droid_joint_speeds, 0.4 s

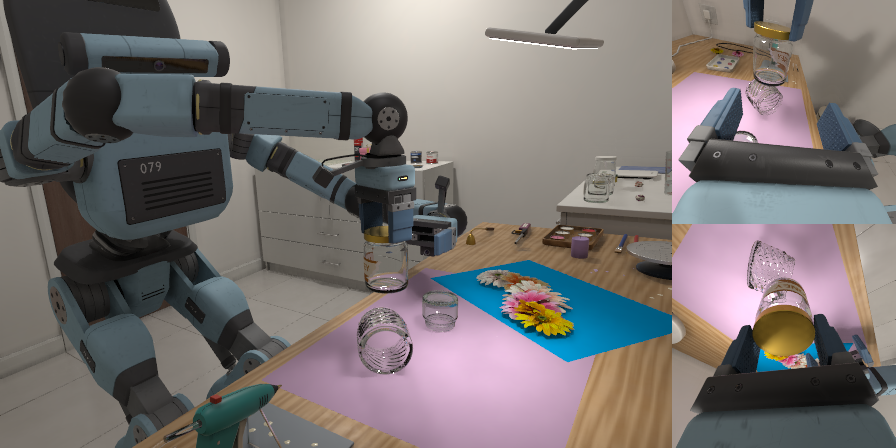R joints 102 8 -108 56 -72 84 -20, 754 -52 218, 0 -1 -100, -91 41 0, 67. L joints 55 26 -54 67 142 -60 94, 729 94 157, 0 -100 0, -100 0 0, 94. Torso joints 186. Camera 1115 -658 401, -59 77 -24, 80 59 -5

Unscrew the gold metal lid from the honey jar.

[0.00, -0.22, 0.02, -0.02, 0.02, -0.01, 0.20, 0.41, 0.00, 0.00, 0.00, 0.00, 0.00, 0.00, 0.00, 0.00, 0.003]
